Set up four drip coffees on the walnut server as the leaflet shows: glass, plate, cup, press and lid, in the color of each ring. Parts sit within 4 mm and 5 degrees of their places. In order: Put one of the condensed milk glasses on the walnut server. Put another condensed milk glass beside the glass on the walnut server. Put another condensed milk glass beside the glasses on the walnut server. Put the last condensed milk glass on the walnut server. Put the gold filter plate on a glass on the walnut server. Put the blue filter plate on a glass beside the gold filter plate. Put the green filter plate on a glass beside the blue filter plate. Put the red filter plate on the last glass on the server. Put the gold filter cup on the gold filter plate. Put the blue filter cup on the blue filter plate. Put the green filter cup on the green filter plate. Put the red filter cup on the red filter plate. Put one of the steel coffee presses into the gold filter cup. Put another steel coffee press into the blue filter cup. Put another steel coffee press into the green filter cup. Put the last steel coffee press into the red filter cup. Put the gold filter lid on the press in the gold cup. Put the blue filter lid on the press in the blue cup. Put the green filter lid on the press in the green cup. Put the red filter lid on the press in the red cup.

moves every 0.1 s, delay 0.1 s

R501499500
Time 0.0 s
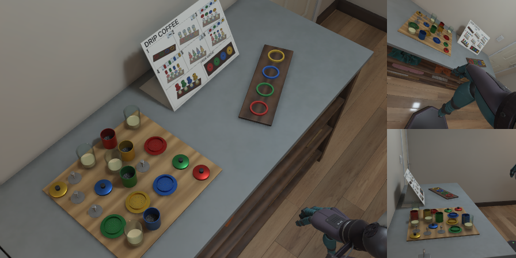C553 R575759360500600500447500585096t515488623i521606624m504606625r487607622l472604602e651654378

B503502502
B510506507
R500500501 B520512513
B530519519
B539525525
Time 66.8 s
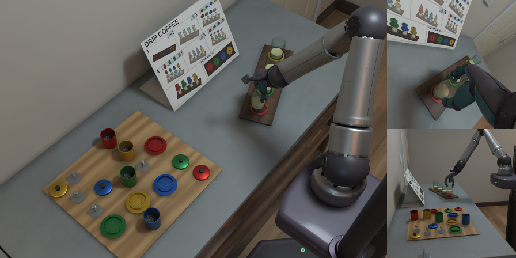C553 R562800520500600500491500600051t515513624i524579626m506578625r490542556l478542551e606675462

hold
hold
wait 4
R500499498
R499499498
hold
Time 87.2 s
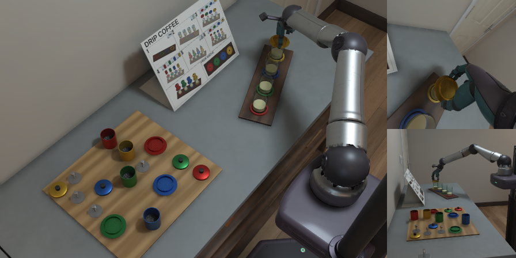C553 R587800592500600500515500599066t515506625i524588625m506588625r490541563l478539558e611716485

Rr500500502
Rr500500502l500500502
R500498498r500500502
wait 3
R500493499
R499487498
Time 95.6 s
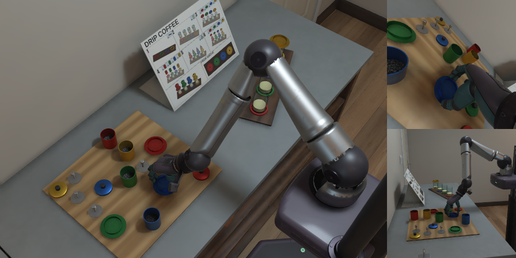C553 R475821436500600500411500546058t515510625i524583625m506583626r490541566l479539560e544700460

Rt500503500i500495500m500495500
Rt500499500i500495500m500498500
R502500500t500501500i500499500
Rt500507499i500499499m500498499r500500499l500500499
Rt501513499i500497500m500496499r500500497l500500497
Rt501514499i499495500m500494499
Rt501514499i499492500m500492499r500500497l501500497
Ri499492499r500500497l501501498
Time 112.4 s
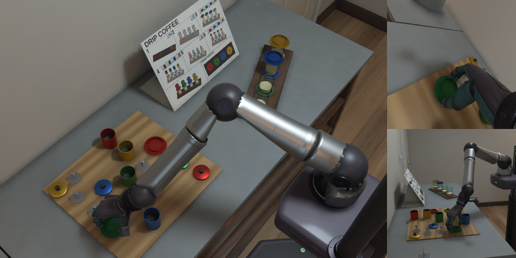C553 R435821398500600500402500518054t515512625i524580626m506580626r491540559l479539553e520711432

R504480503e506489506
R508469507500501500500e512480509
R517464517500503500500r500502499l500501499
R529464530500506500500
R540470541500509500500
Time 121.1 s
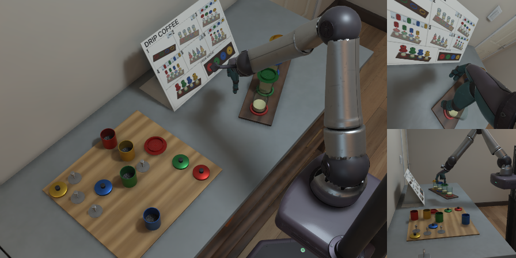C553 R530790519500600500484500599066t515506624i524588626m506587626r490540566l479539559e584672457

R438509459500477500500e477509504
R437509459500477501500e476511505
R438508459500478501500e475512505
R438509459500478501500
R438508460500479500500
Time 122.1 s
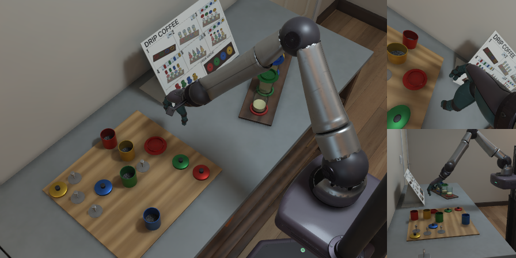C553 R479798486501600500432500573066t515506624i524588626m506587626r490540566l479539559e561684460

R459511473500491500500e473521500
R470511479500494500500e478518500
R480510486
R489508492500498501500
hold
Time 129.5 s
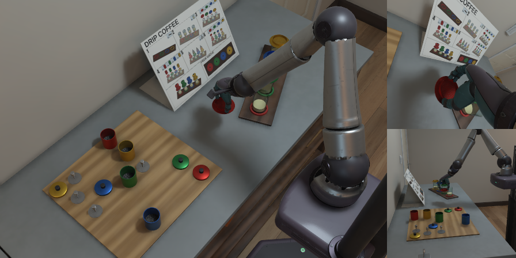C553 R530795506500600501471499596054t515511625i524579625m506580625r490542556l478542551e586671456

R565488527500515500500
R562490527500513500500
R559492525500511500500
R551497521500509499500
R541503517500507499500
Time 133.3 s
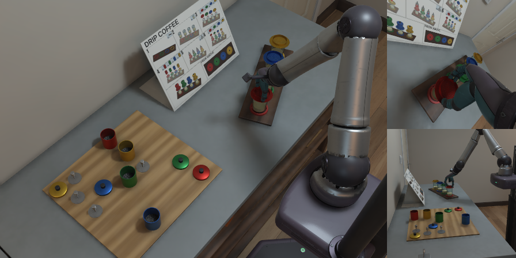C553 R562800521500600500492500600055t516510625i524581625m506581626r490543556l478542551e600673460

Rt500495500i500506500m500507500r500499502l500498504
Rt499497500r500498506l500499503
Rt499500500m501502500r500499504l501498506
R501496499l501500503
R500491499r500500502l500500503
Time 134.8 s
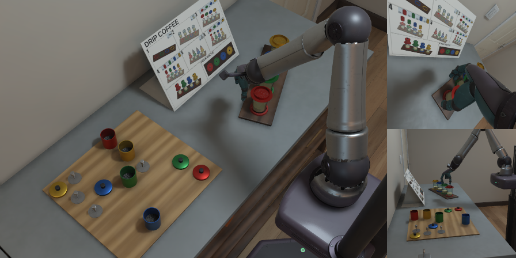C553 R536788509500600500488500599066t515506625i524587625m507588625r490540566l479540559e585667450

R434509470500496501500
R434509470500496501500
R434509470500495501500
R434509470500495500500
R434509470500495500500e461523507
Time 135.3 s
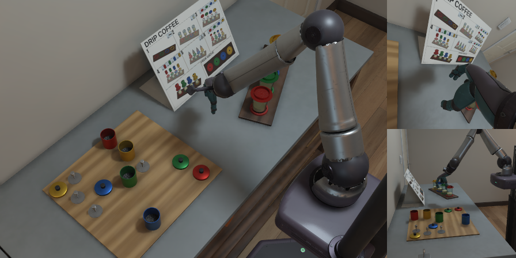C553 R512791499500600500483500598066t515506625i524587625m507588625r490540566l479540559e574672453

R434510471500495500500e460525506
R434510471500495500500e459527504
R434509471500495501500e458528501
R435509470500496501500e458530498
R435509470500496501500e457531495
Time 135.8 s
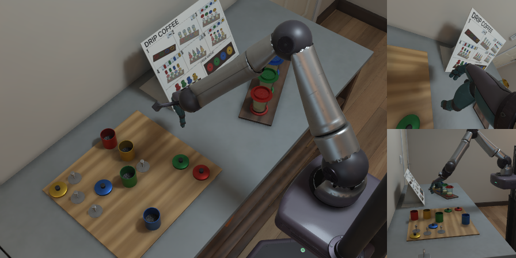C553 R482796486500600500475500597066t515506625i524587625m507588625r490540566l479540559e554684455

R435509470500496500500e456534493
R435510471500496500500e456536490
R437511472501496500500e457538487
R441512474e460538485
R449512477500498501500
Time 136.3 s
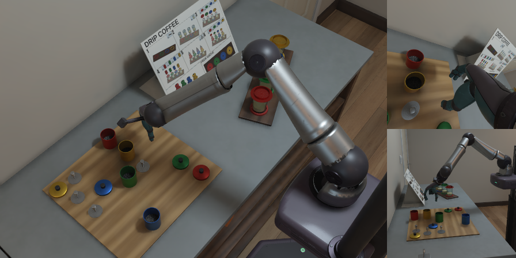C553 R455800474501600500470500595066t515506625i524587625m507588625r490540566l479540559e537698451

R458512481500498501500
R470511486
R480510491
R490507495
R496504498
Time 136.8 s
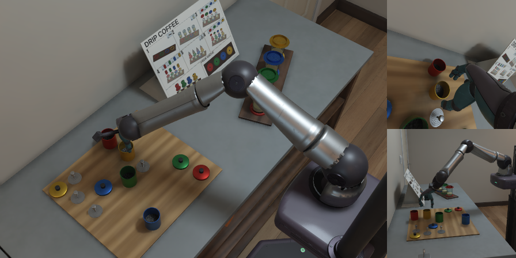C553 R440805467501600500468500595066t515506625i524587625m507588625r490540566l479540559e528708446

hold
hold
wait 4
R502498501
hold
hold
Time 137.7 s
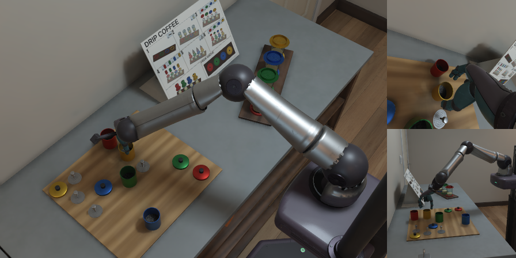C553 R439806467500600500468500595066t515506625i524587625m507588625r490540566l479540559e528709446

hold
R502504500
R503510499
R503518499
R502523499
R502522500
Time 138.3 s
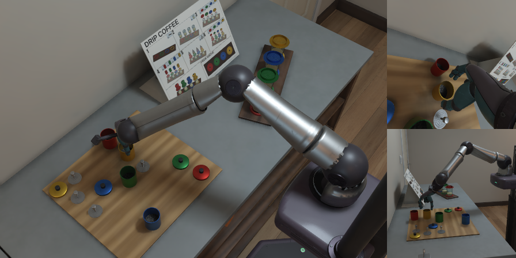C553 R440809467500600500468500595066t515506625i524587625m507588625r490540566l479540559e527711446

R502517500
R501509500
hold
R501501500
hold
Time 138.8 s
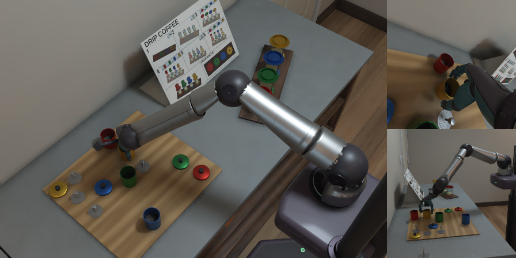C553 R440815467500600500468500595066t515506625i524587625m507588625r490540566l479540559e525714445

hold
Rt500505500i500495500m500495500
R502500500
Ri500495500m500495500
Rt500504500i500495500m500495500
Rt500504500i500495500m500495500
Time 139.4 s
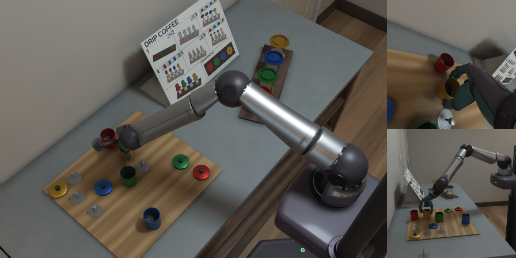C553 R440815467500600500468500595056t515511625i524582625m506582626r490540566l479540559e525714445

Ri500495500m500495500
Rt499504500i500495500m500495500
Rt499499500i500495500m500499500
Rt500503500i500499500m500498500
Rt501509499i499498500m500496499r500501498l500500499
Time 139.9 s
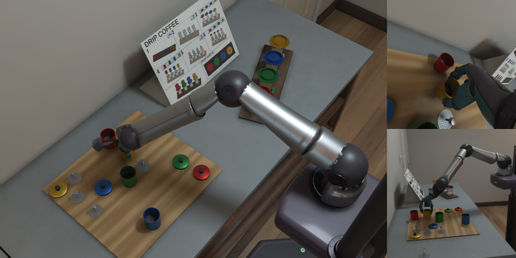C553 R440815467500600500468500595050t515512625i524576626m506578626r490540566l479540559e525714445

Rt502516498i499496499m500494498r500500497l500500497
Rt501516498i499494499m500493498r500500497
Rt501516498i499491499m500491498r500500497
Rr500500497l501501498
R501496500r500500497l501501498e502502503
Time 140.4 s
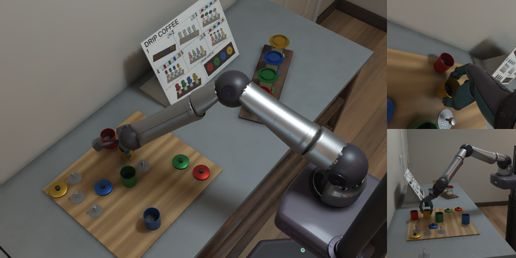C553 R440815467500600500468500595047t516515624i524576626m506577625r490540562l479540556e525714445

R502490501r500500497l501501498
R507482505r500501497l500500498
R516472512500501500500
R528468522r500501498l500500498
R541468533500502500500
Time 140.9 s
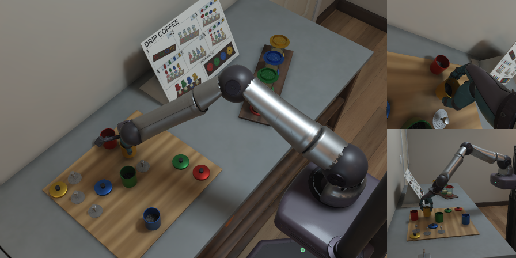C553 R442810469500600500468500595047t516514624i524576626m506577625r490541558l479540553e528711447

R550473541500503500500e538465523
R556479546500504500500r500501499l500501499e541469524
R558484548500505500500e541473523
R559487548500505500500e540476520
R560489548500505500500r499501499e540478518
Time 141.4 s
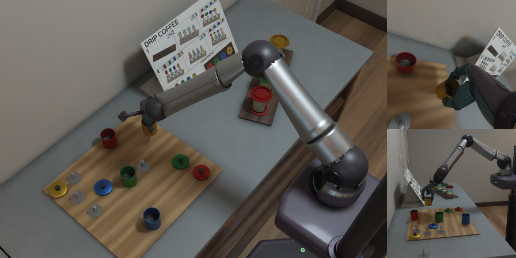C553 R464800488500600500474499596047t516514624i524576626m506577625r490542556l478542551e545695457

R560489548500505500500
R560490548500506500500
R560489548500506499500
R560490549500506499500e538487512
R559490549500506500500e538489512
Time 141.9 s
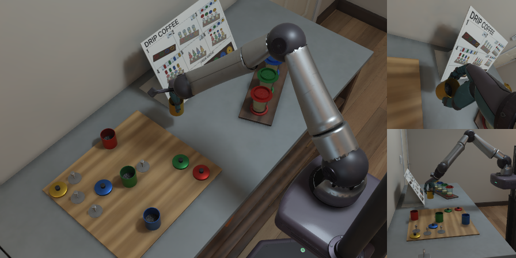C553 R486796506500600501481499598047t516514624i524576626m506577625r490543556l478542551e558688461

R559490548500506500500e538491511
R559490548500507500500e536492509
R560490548500507500500e535494509
R560490548500507500500e534496509
R560490548500507500500e534498509
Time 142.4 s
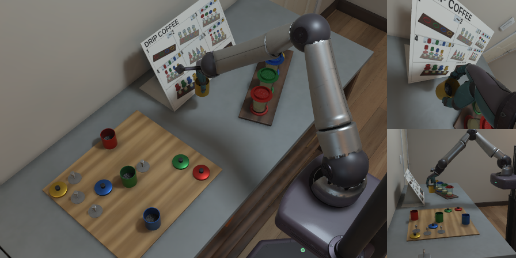C553 R511792528500600500490500600047t516514624i524576626m506577625r490543556l478542551e576684466

R559489548500507500500e533500509
R559489548500507500500e532503509
R559489548500506500500e532505509
R559490548500506500500e532508510
R559490548500506500500e531510510
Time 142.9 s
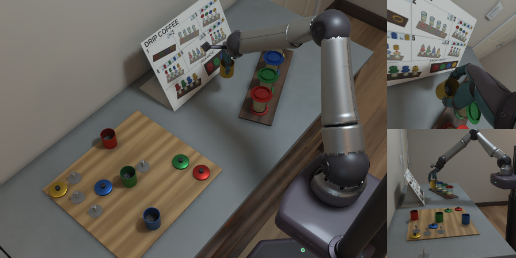C553 R535788548500600500499500600047t516514624i524576626m506577625r490543556l478542551e589684470

R559490548501506500500e531513511
R559490548501506500500e531515512
R559490547501506500500e530518512
R559490547500506500500e529521513
R559490547500505500500e528524513
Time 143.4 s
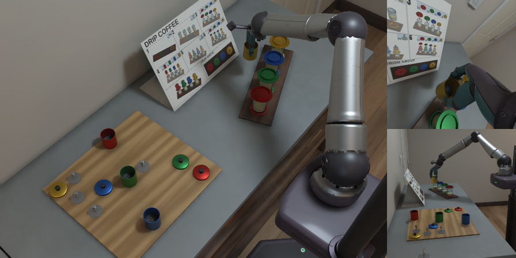C553 R558785568500600500508500600047t516514624i524576626m506577625r490543556l478542551e602691475

R559490547501505500500e526527514
R558493546501505500500
R555495544501504500500
R549500538500503500500
R540505531501502500500
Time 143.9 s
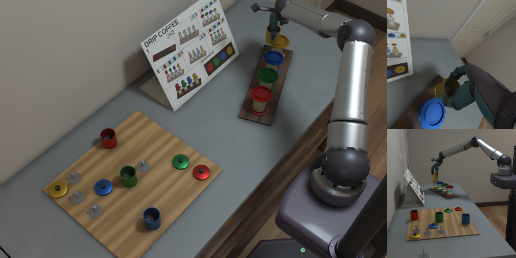C553 R580783587500600500514500599047t516514624i524576626m506577625r490543556l478542551e610703480

R529509522
R516510512501501500500
R507509505
hold
hold
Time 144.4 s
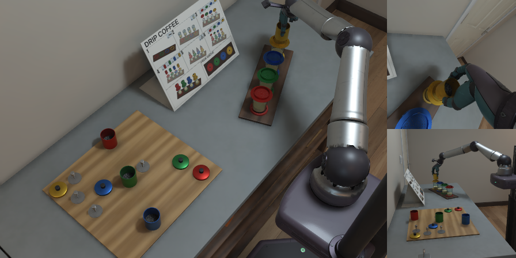C553 R588787593500600500515500599047t516514624i524576626m506577625r490543556l478542551e612710483

hold
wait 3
R499499497
hold
R499498497
hold
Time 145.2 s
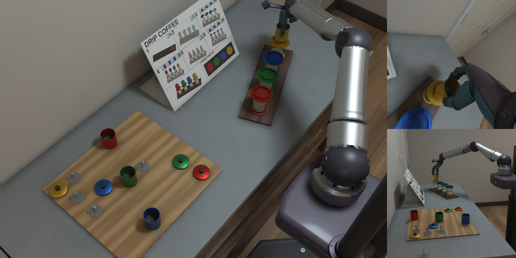C553 R587787593500600500515500599047t516514624i524576626m506577625r490543556l478542551e611710483

hold
hold
R500500498
R499501499
R499503499
R499505499
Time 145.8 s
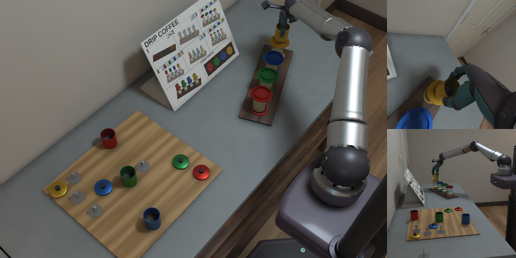C553 R587787593500600500515500599047t516514624i524576626m506577625r490543556l478542551e611710483

R499506499
R500506498
R500506498
R500506498
R500506499
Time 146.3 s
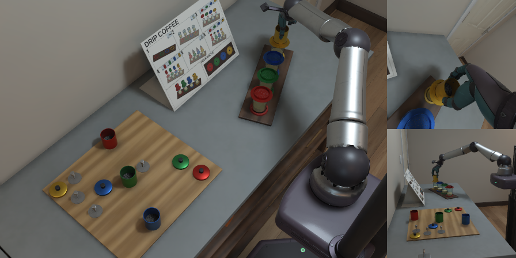C553 R587790593500600500515500599047t516514624i524576626m506577625r490543556l478542551e611711484

R499505499
R500504499
hold
hold
hold
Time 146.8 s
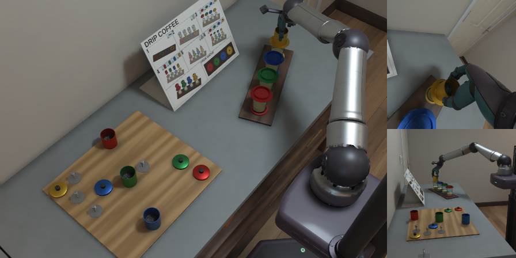C553 R587792593500600500515500599047t515514625i524576626m506577626r490543556l478542551e611712484

Rt500513499i500494499m499494499
R500498499t500505500i500498500m500498500
Rt500499500i500501500m500501500
Rt500497500i500503500m501503500
Rt500495500i500505500m500505500
Rt500492500i500511500m500509500r500498503l500499501
Rt500495500i500508500m500507500r500498506l501498505
Rt500498500r500498506l500499504
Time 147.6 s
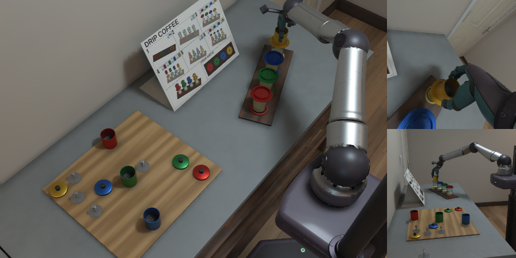C553 R587792593500600500515500599062t515507625i524585626m506585626r490541557l478541552e610712484

R500496498r500500503l500499503
R500490498r500500502l500500502
R500480498r500500502e503494498
R500467498r500499503l501500502
R496460492500499500500r500500502
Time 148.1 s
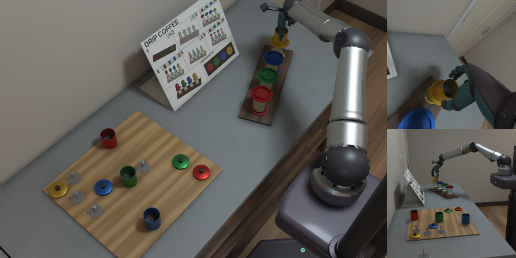C553 R587787593500600500515500599065t515506625i524587626m507587626r490540564l478540557e611710483

R490460482500498500500r500500502l500500502
R480467468500496500500
R471478454500495500500l500500501e505455476
R465488444499493500500
R462497438499492500500
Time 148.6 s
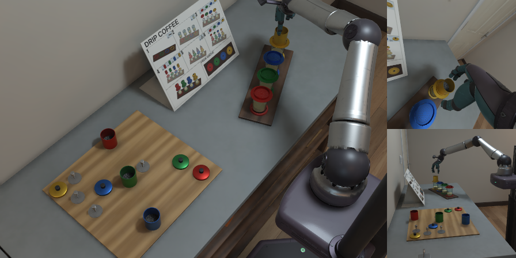C553 R579775580500600501510499599065t515507625i524587626m507587626r490540566l478540559e613694476

R461502436499490500500l501499501
R460506436500489500500e492465474
R460508436500489500500e490469476
R460509436500488500500
R461509436499488500500
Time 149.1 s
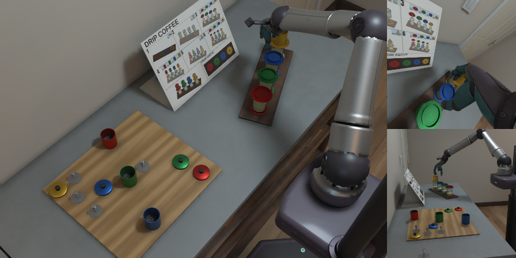C553 R564777558500600501497499600065t515507625i524587626m507587626r490540566l479539560e610682467

R461509436499487501500
R460509436499487501500e482479479
R461510436499486500500e482482480
R460510436499486500500e481484482
R460510436499485500500e480485483
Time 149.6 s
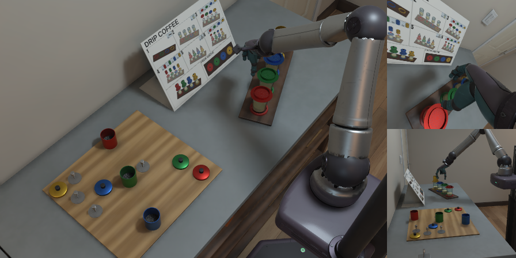C553 R547781530500600500477500597065t515507625i524587626m507587626r490540566l479539560e601671456

R461509437500485500500e480487485
R461509437500485500500e482490487
R461509437500485500500e484493490
R461510436499484500500e486497494
R461510437499484500500
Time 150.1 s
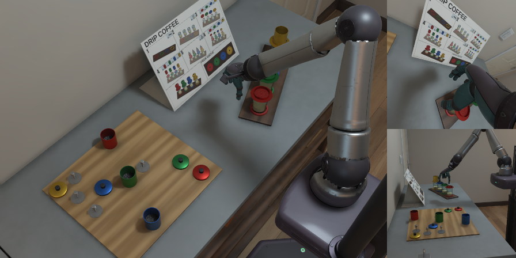C553 R531785505500600500457500590065t515507625i524587626m507587626r490540566l479539560e594667451

R461509437500484500500
R461509437500485501500
R461509437500485501500
R461509437500485500500
R461510437500485500500
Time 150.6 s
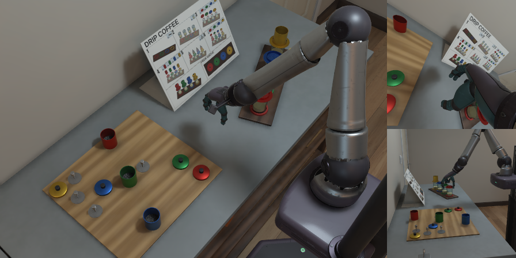C553 R515789480500600501439500579065t515507625i524587626m507587626r490540566l479539560e587668452

R461510437499485500500
R461509437499485500500
R461509438500485500500
R461509437500486501500
R462509438500487501500
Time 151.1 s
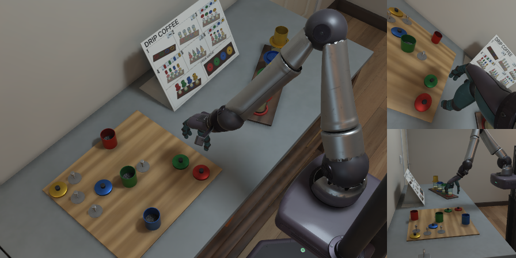C553 R498793454500600500424500565065t515507625i524587626m507587626r490540566l479539560e574673454

R461509437500487500500
R461509437500487500500
R461509437500488500500
R462509437500489500500
R462510438500490500500
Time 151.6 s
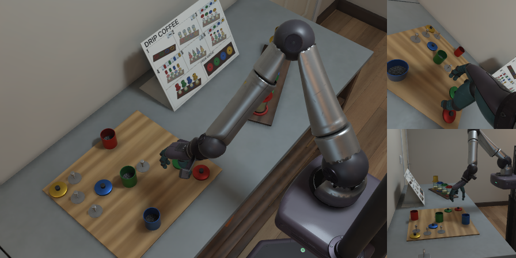C553 R482797429500600500414500551065t515507625i524587626m507587626r490540566l479539560e556680452

R463511440500491501500
R465511443499492501500
R470512450499493501500e462525485
R476512458500494500500e468523486
R482511469500496500500
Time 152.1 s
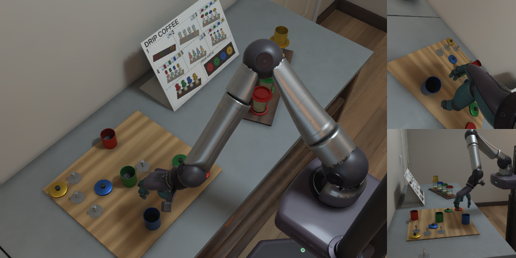C553 R469802407500600500409500541065t515507625i524587626m507587626r490540566l479539560e539690445

R489510480
R494507489
R498504495
hold
hold
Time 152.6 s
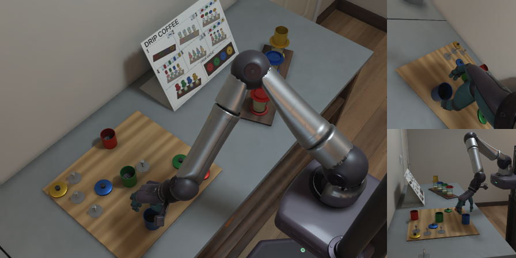C553 R465805402500600500408500539065t515506625i524587626m507587626r490540566l479539560e534694443

hold
hold
hold
R502499501
R503499502
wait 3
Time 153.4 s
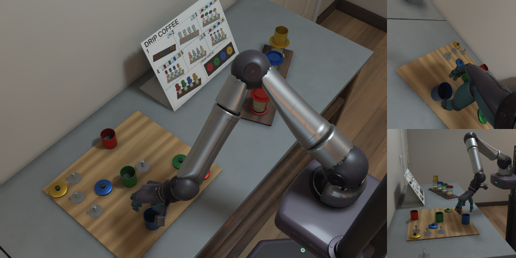C553 R465805402500600500408500539065t515506625i524587626m507587626r490540566l479539560e535694443

hold
R502504500
R503510499
R503518499
R503524500
R502523501
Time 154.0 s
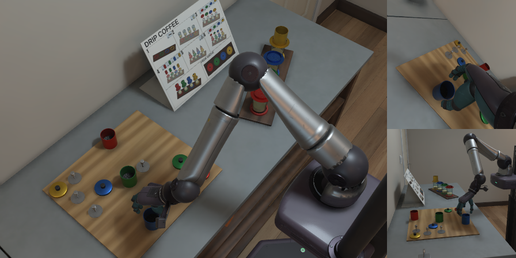C553 R466810402500600500408500539065t515506625i524587626m507587626r490540566l479539560e532697443

R502517501
R501509500
hold
hold
hold
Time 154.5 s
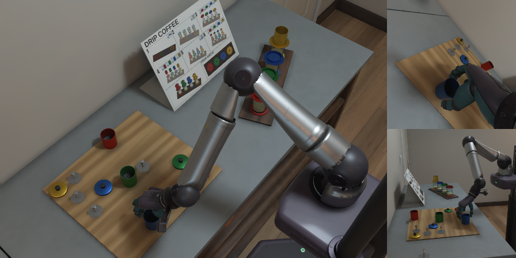C553 R466815402500600500408500539065t515506625i524587626m507587626r490540566l479539560e530700443

hold
R502500500t500503500i500497500m500495500
R502501500
Rt500504500i500497500m500495500
Rt500503500i500496500m500494500
Rt500503500m500494500
Rt500503500i500496500m500494500
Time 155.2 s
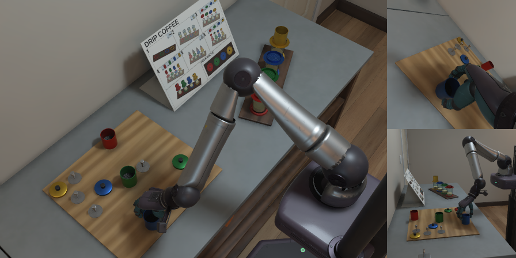C553 R466815402500600500408500539056t515510625i524583626m507580626r490540566l479539560e530701443

Rt500504500i500495500m500494500
Rt500499500i500494500m500499500
Ri500494499m500500499
Ri500493499
Rt500504499i499498499m500497499
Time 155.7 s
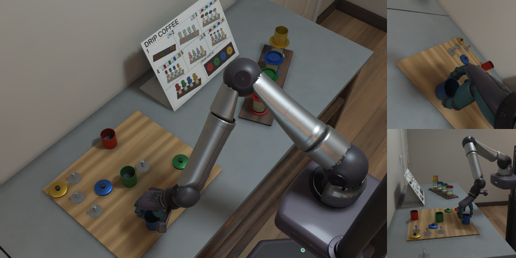C553 R466815402500600500408500539050t515510625i524575625m507576625r490540566l479539560e530701443

Rt500511499i499497500m500494499r500500498l500501498
Rt501517498i499495499m500492498r500500497l501500497
Ri499493499l501500497
R501496500t501516498i499492499m499491498r500500497l501500497
R501490501r500500497
